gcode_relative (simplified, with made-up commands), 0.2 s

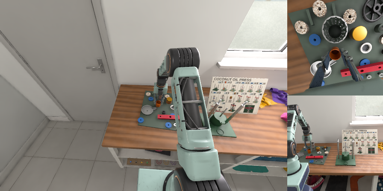R 609 50 53, -1 0 -100, -5 -100 0, 41. Base. Camera 1 139 737, 70 4 -71, 6 -100 0

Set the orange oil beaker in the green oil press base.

G91 G1 X-0.8 Y-1.0 Z-0.6 A0.0 B0.0 C0.0 S38.6
